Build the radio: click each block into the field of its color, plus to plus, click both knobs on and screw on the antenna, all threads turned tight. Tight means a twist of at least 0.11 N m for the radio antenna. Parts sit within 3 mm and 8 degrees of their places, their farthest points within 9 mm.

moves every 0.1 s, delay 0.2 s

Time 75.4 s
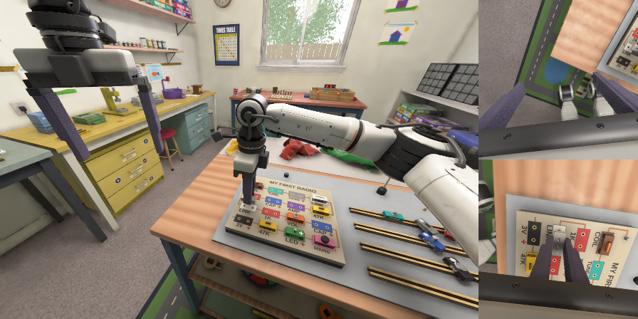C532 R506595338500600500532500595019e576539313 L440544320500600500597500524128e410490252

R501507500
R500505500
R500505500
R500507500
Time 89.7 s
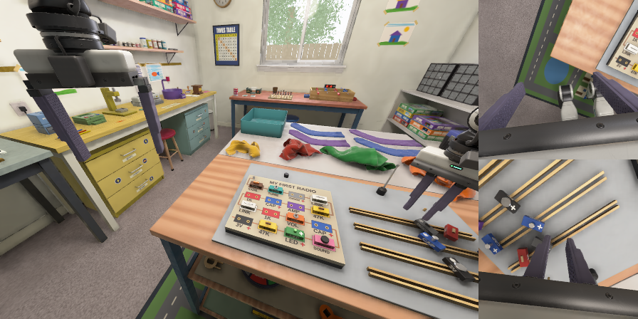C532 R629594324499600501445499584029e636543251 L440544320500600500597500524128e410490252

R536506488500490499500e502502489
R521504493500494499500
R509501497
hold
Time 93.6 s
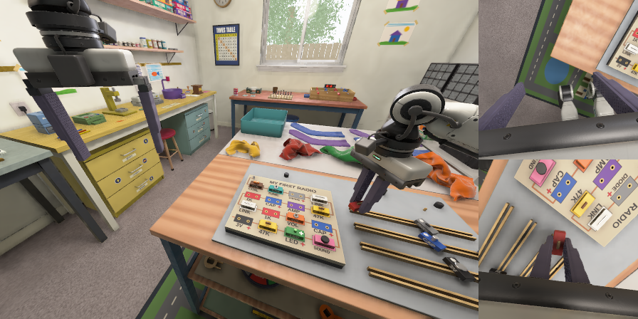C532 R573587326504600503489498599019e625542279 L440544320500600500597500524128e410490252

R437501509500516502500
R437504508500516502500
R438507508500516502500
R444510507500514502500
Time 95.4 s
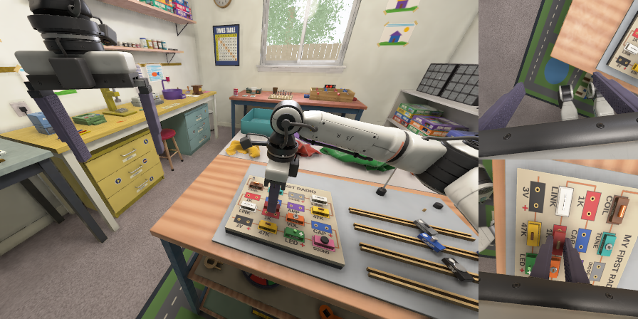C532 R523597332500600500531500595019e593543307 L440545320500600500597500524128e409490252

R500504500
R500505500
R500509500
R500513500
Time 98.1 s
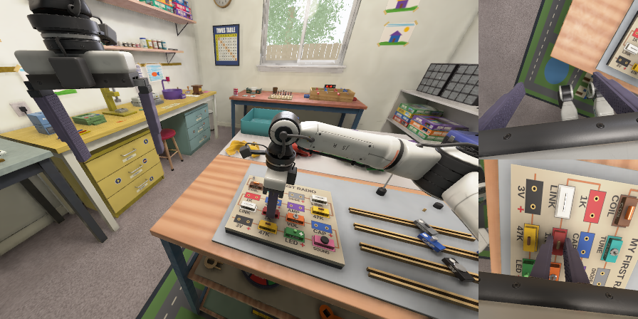C533 R523602332500600500532500595019e593545307 L440544320500600500597500524128e409490252

hold
R500497500
R500492499
R502487499
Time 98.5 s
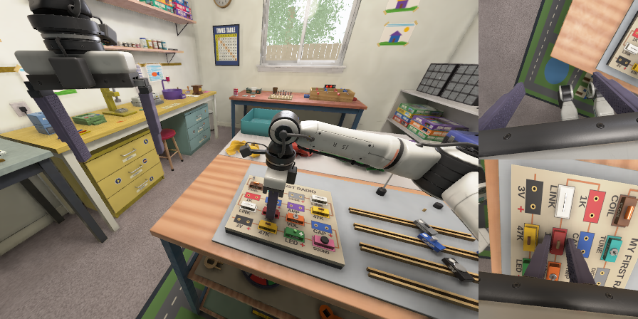C532 R523601332500600500532500595029e593545307 L440544320500600500597500524128e409490252

R505482498500501500500
R516484494500504500500
R530492488500508500500
R542497484500511500500
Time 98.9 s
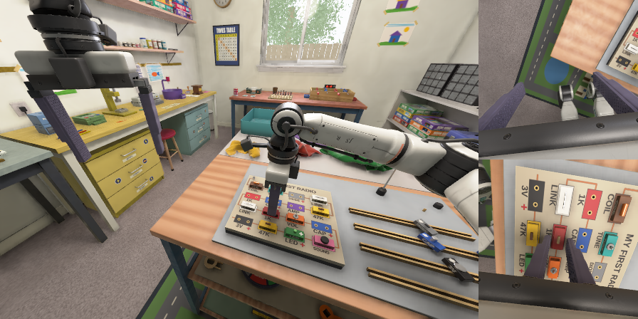C532 R525595331500600500533500594029e596542306 L440545320500600500597500524128e410490252

R550500480500513500500
R555501478500514500500
R556500478499515500500
R556500478499515499500
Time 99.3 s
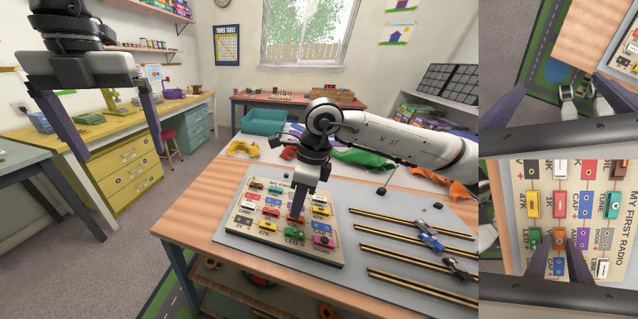C533 R544593324499600501549499587029e615543292 L440545320500600500597500524128e409490252

R556500477499514499500
R556500478499514499500
R556501478499515500500
R556501478499515500500e519501441
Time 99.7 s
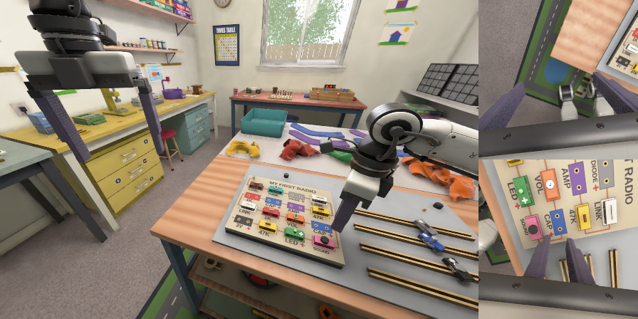C532 R570593314500600501567500574029e631543268 L440545320500600500597500524128e409490252

R556500478500514499500e514503443
R556500478500514499500e508505446
R556500478500515499500
R556501478499515500500
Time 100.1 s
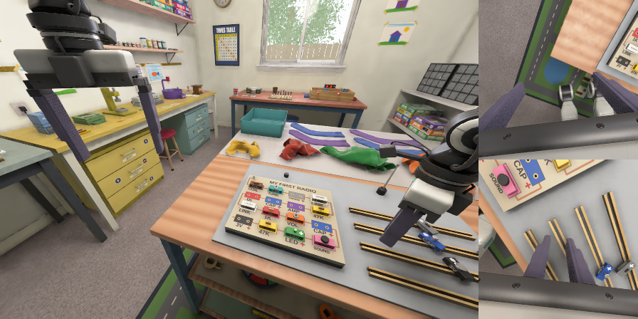C533 R594593305500600501582500557029e637544242 L440544320500600500597500524128e410490252

R555501478499514500500e495489455
R555501479500514499500e493483458
R556502479500515499500
R553504480500514499500
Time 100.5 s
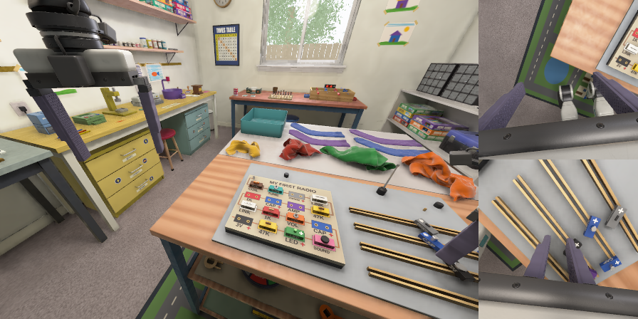C533 R619593295499600500593501537029e636541221 L440544320500600500597500524128e410490252

R546506482500512499500
R534506486500509499500
R520504492500505499500
R509502497
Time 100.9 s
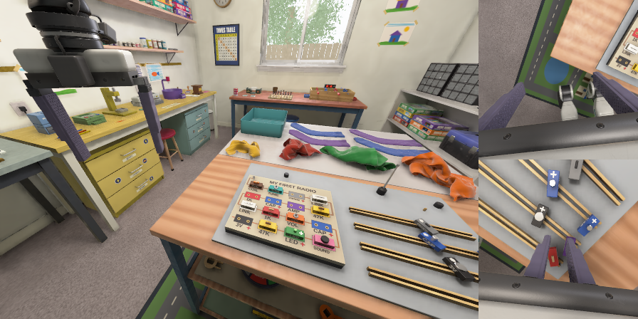C532 R641595287499600500598501518029e633539212 L440544320500600500597500524128e410490252

hold
hold
hold
R500504501503500499496
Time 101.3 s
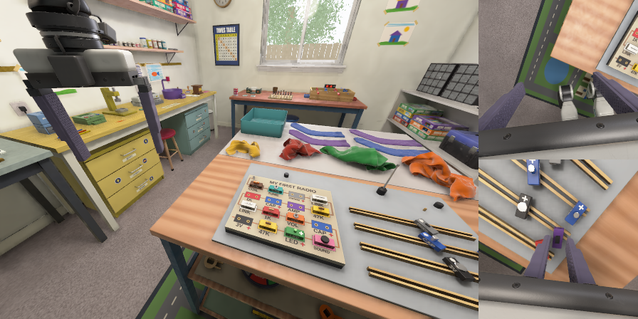C532 R645596285500600501599500515029e633539212 L440544320500600500597500524128e410490252

R500508501506499498500
R500510500507498497500
R499512500507498497500e493509483
R499513501e496510489
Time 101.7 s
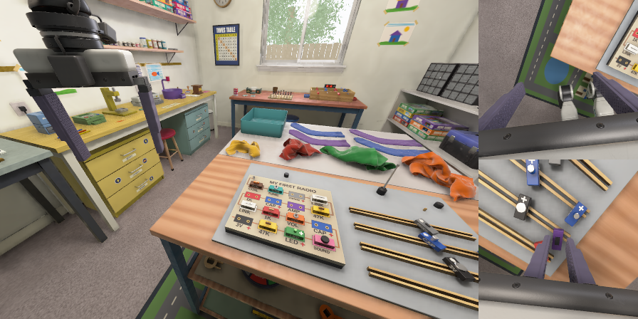C532 R645598286502600506599497517025e631540207 L440544320500600500597500524128e410490252

R499512501e499504497
R500509500
R500506499500500500475
R500503500
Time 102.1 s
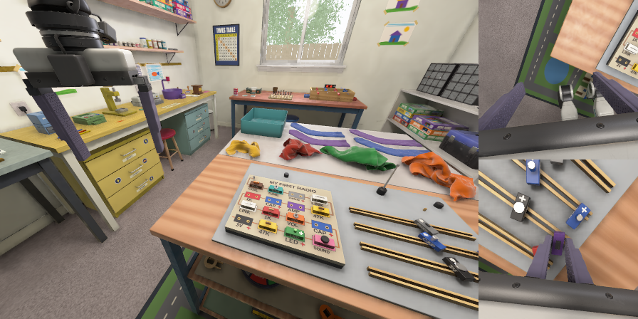C532 R645603286504599511598494518025e630542204 L440544320500600500597500524128e410490252

hold
hold
hold
hold
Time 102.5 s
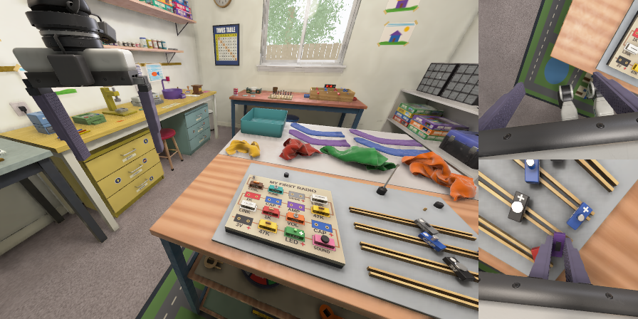C532 R645604286504599511598494518019e630542204 L440544320500600500597500524128e410490252

R500499500
R500495500
R500489500
R497478502500499500500
R492469505500497500500
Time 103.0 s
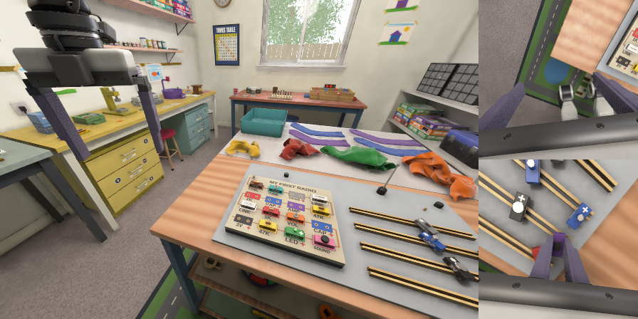C532 R645602286504599511598494518019e630541204 L440544320500600500597500524128e410490252

R479470511499494501500e506497514
R466477518498490501500e509498522
R456487523498487500500e511500530
R450496526498485500500
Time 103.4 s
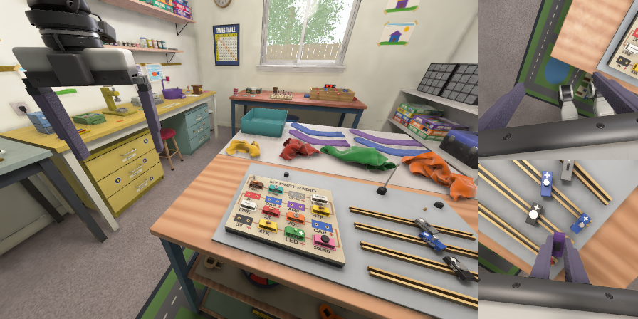C532 R636589290503599511596495527019e632539210 L440543320500600500597500524128e410489252

R448500528498484501500
R448501528498484501500
R448500528499484501500
R448500528499484501500
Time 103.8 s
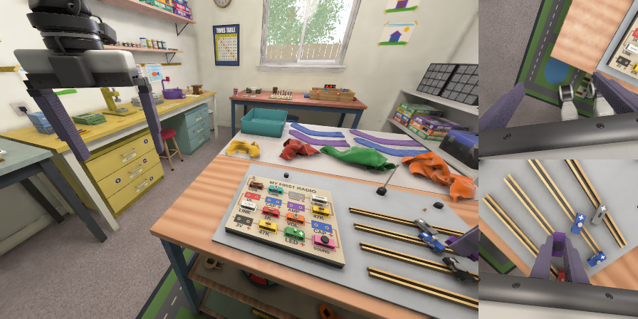C533 R613589302501600508587496549019e637540228 L440544320500600500597500524128e410490252

R448500528499484500500
R448500528499484500500
R449500528498484500500
R449500528498484500500
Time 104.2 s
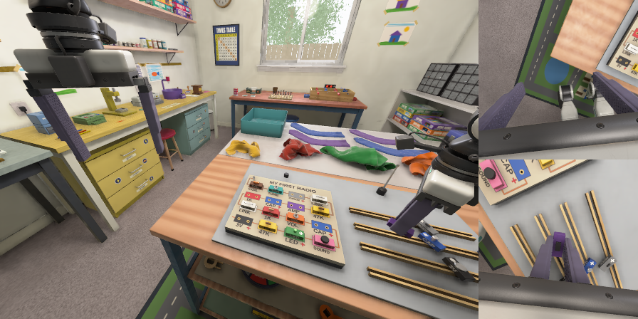C532 R590589314499600505573497569019e635542254 L440544320500600500597500524128e410490252

R448500528499485500500e474507560
R448500528499485500500e469503556
R449502528499484499500
R449504527500484499500
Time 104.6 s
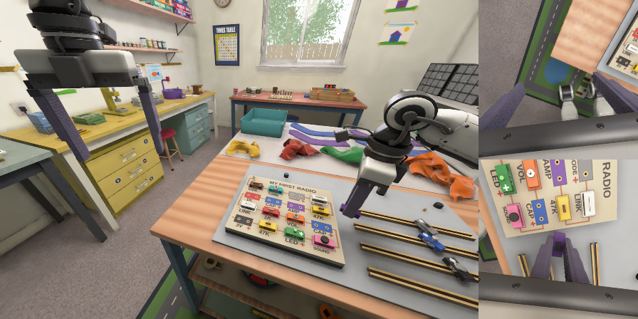C532 R567589326499600502554499584019e623545281 L440544320500600500597500524128e410490252

R454506524500486500500e466496536
R462506521500488500500e470494527
R476504514500492500500
R488503507
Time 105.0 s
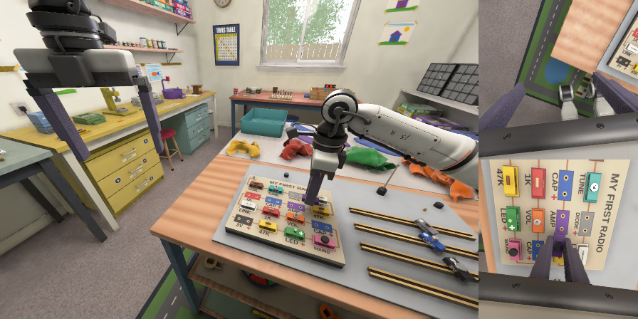C532 R547591337500600500535500594019e607545298 L440544320500600500597500524128e410490252

R496501503501499501500
hold
hold
R500505500
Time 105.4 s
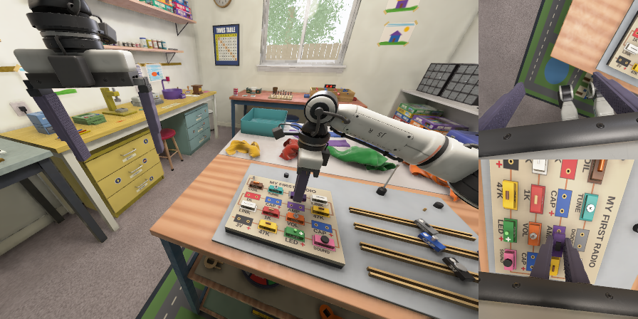C532 R543592339500600500532500595019e604545300 L440544320500600500597500524128e410490252

R500510500
R500513500
R500512500
R500508499
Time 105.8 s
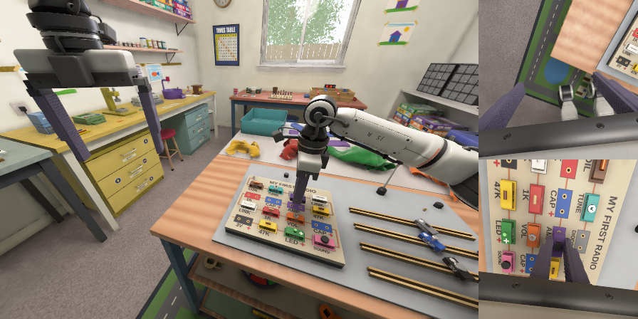C532 R543596339500600500532500595019e605546300 L440544320500600500597500524128e410490252

R500505500
R500504500
R501505500
R501509500
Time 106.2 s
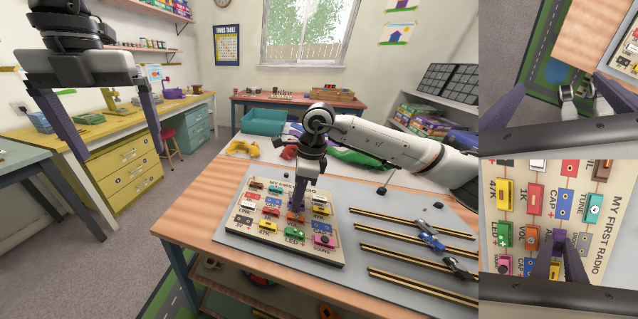C532 R543599339500600500532500595019e605548300 L440544320500600500597500524128e410490252

R500513500
R500516500
R500519500
R500518500
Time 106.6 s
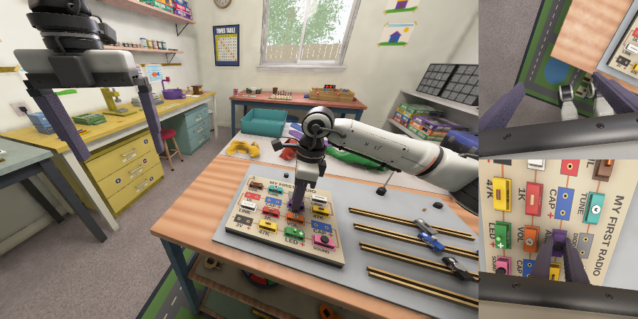C532 R543601339500600501532499595019e606549300 L440544320500600500597500524128e410490253

R500516500
hold
R500515500
R500511500
R500507500
R500506500
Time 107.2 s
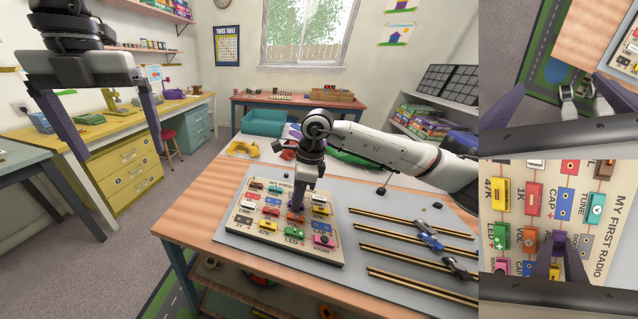C532 R543601339500600501532499595019e606549300 L440544320500600500597500524128e410490253

hold
hold
hold
R500503500
R500501500
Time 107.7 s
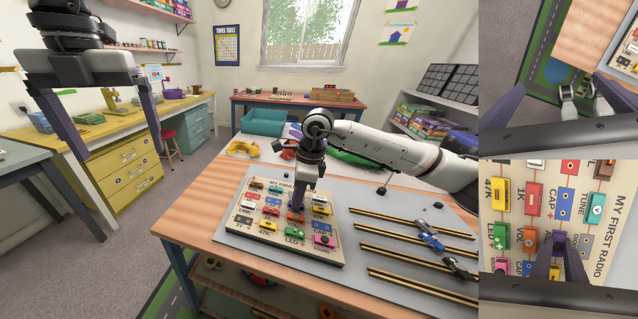C532 R543601339500600501532499595019e606549300 L440544320500600500597500524128e410490253

R500500500
R500499500
hold
hold
R500498500500500500510
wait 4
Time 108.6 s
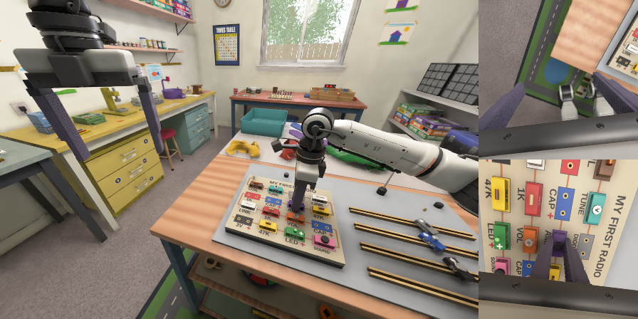C533 R543601339500600500532500595019e606549299 L440544320500600500597500524128e410490252

hold
R500499500
R501494499
R506485496500501500500
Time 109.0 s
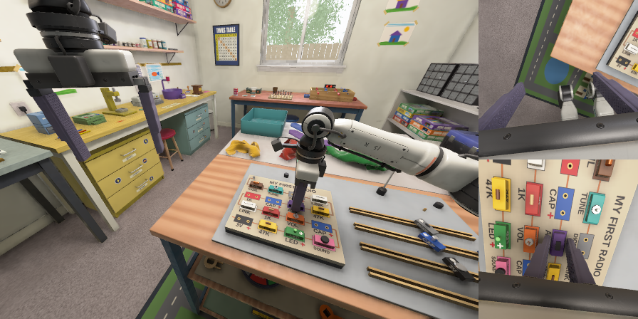C532 R543600339500600500532500595029e606548299 L440544320500600500597500524128e410490252

R515477490500503500500
R526478482500506500500
R539487474499509500500
R547495468499511500500
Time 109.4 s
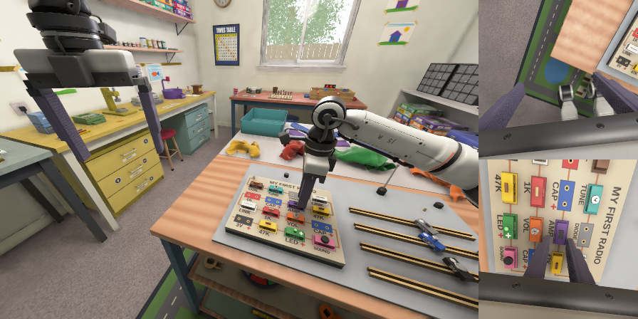C532 R550592334500600501536499593029e611546295 L440544320500600500597500524128e410490252

R551499465499511500500
R552500465499511500500
R552501465499512499500
R551501465499512499500
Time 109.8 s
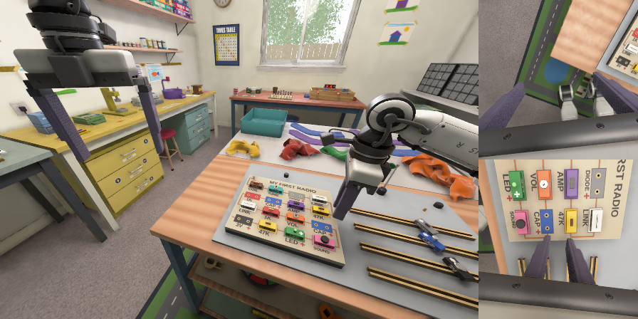C532 R572591320499600501552500586029e628544274 L440544320500600500597500524128e410490252

R551500465499511500500
R552500465499511500500e513496434
R552500465500512500500e505498435
R551501465500512500500
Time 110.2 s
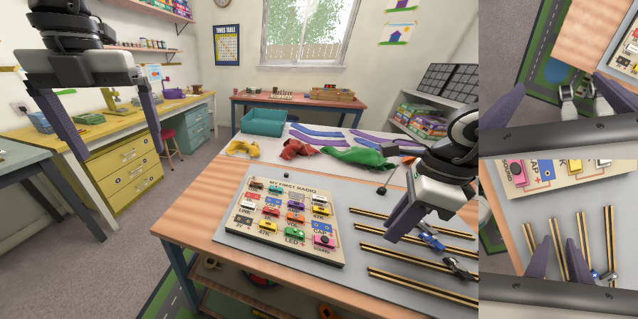C532 R595591305500600500566500575029e637542245 L440544320500600500597500524128e410490252

R552501465499512499500e493490441
R552503465499512499500e488484443
R552505465499511499500e485485449
R549507467500510499500e484489459
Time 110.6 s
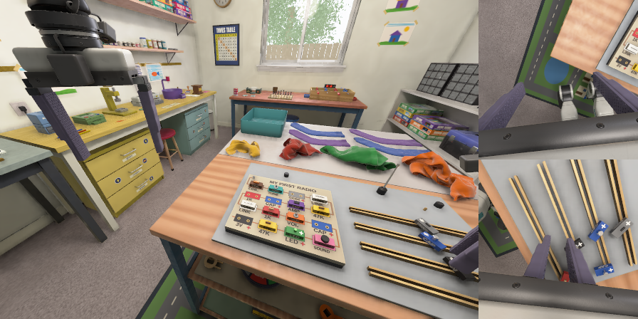C533 R618591289500600500579500562029e635538217 L440544320500600500597500524128e410490252

R543510472500510499500e487498470
R532509479500508499500
R518506488500504500500
R508503495
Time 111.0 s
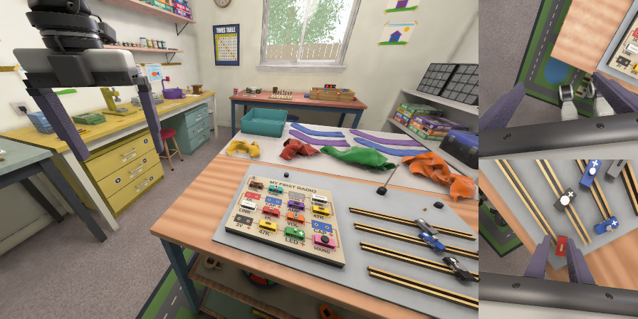C532 R637595277500600501587500550029e629536203 L440544320500600500597500524128e410490252

hold
hold
hold
R499509500
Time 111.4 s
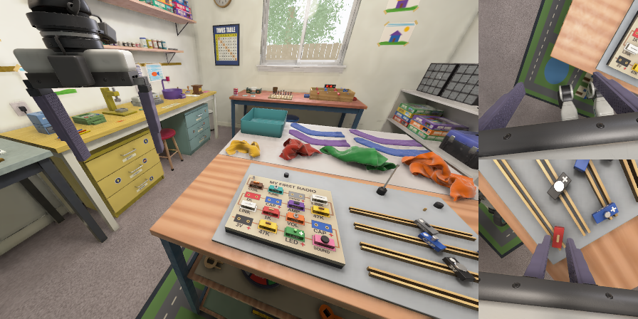C532 R639596276500600501587500549029e628536202 L440544320500600500597500524128e410490252

R499518499
R500518500
R500514500
R500510500
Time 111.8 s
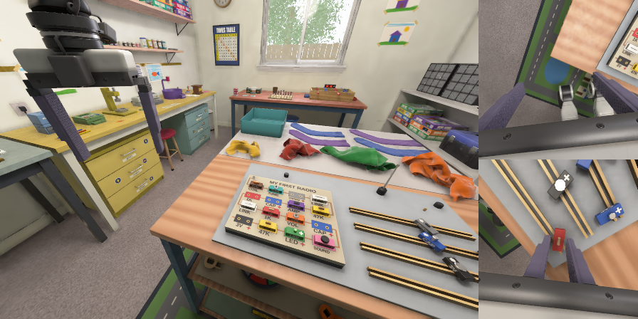C532 R639602276500600500587500549029e628537201 L440544320500600500597500524128e410490252

R500506500500500499471
hold
hold
hold
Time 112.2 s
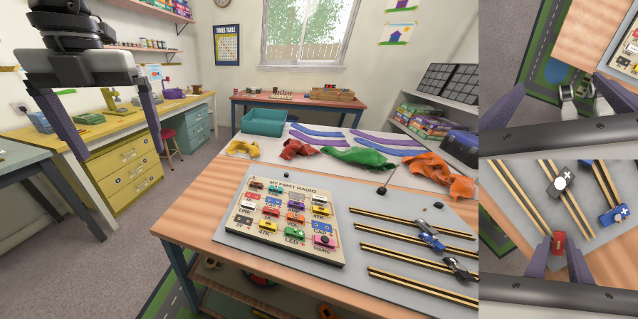C532 R639605276501600500587499549027e628537201 L440544320500600500597500524128e410490252

R500500500
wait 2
R500496500
R498489501500499501500
R490477506500498500500e503500506
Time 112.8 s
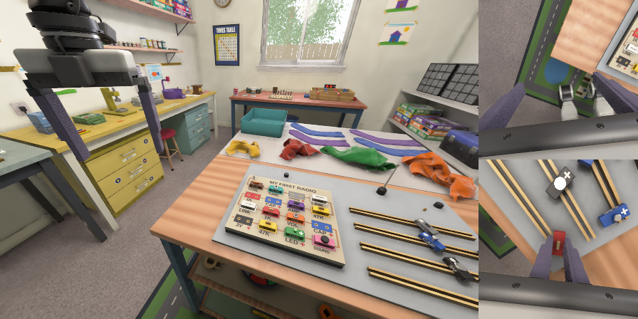C532 R639604276501600500587499549019e628537201 L440544320500600500597500524128e410490252

R480468512499497500500
R467470519499495500500
R457478525500493500500
R451488529500492500500
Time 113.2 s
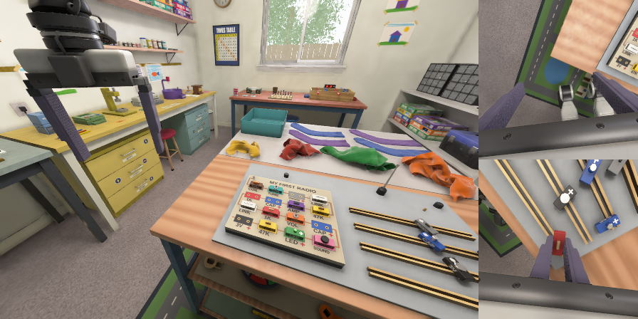C532 R630592281501600500585499553019e631535207 L440544320500600500597500524128e410490252

R449496530500491501500e514505544
R449500530500491501500
R449500531500492501500
R449500530500492501500
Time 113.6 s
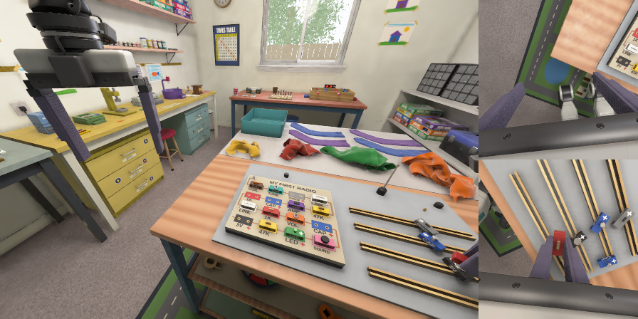C532 R608589294501600500577499564019e636536226 L440544320500600500597500524128e410490252

R449500530500491501500
R449500530500491501500
R449500531501492500500
R449500531501492500500
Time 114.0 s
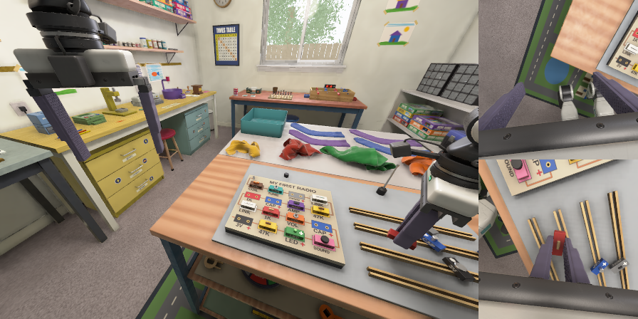C532 R585589307500600499568500573019e635542256 L440544320500600500597500524128e410490252

R448500531501491501500
R448500531500491501500e465507557
R448500530500492500500e464494549 Le499501500
R448500530501491500500e464484541 Le499501501
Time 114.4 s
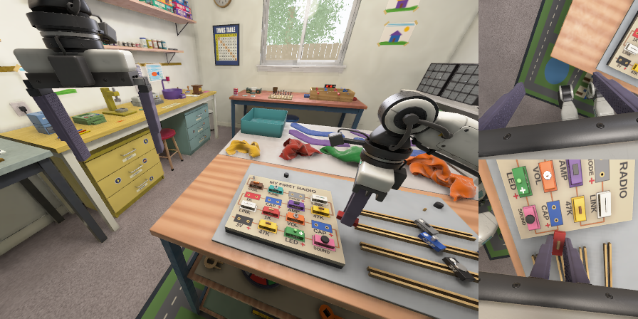C532 R562589320500600499558501581019e621548284 L440544320500600500597500524128e410490252

R449500530501491501500e462481535
R449500531501492501500e458483533
R449500531501492501500e455488530
R449502531502491501500
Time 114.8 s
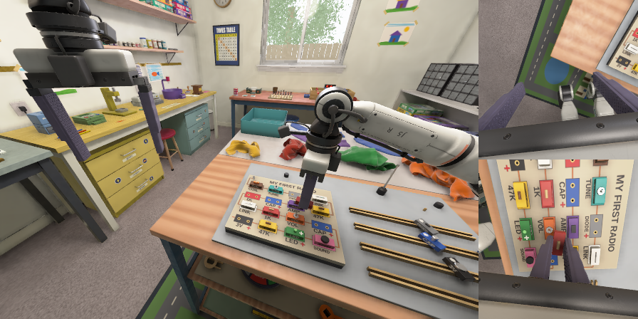C532 R539589333501600499547501588019e603541301 L440544320500600500597500524128e409490252

R450505531502491501500
R455506528501492501500
R462507523501494501500
R476506515501496501500
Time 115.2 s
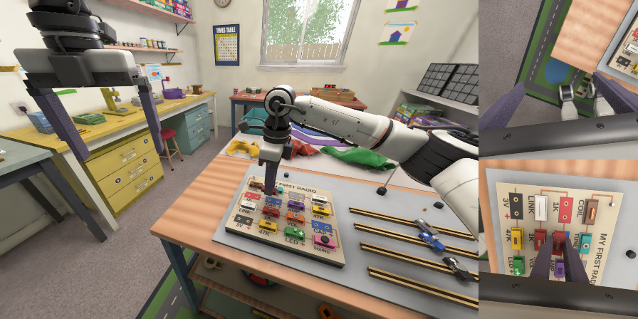C533 R517590346501600499536500593019e581539311 L440544320500600500597500524128e410490252

R488503508
R496501504501499500500
R499501501500499500500
hold
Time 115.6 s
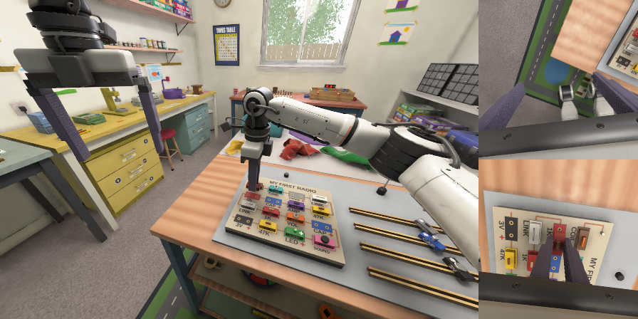C532 R510592350501600500532499595019e573539313 L440544320500600500597500524128e409490252

hold
R501505500
R500510500
R500513500
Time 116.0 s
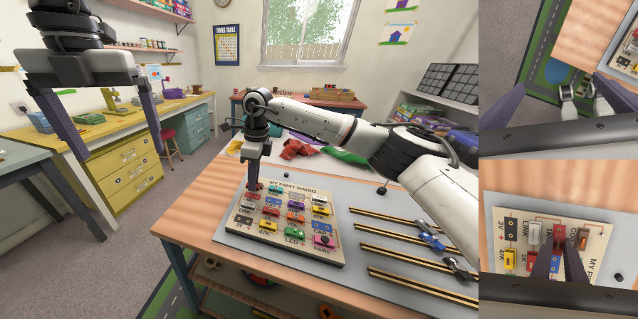C532 R510593350500600500532500595019e574540313 L440544320500600500597500524128e409490253

R500512500
R501509500
R501505500
R500504500
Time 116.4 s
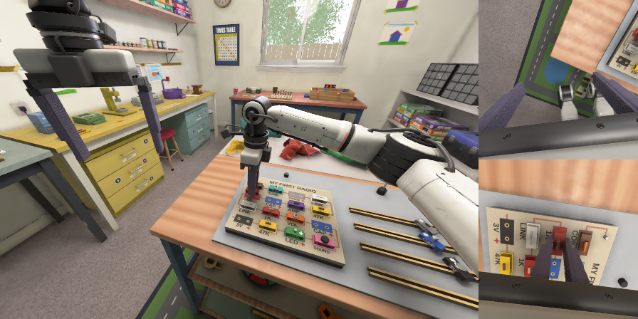C532 R510598350500600500532500595019e574542313 L440544320500600500597500524128e409490252

R500505500
R500509500
R500513500
R500517500500500500500
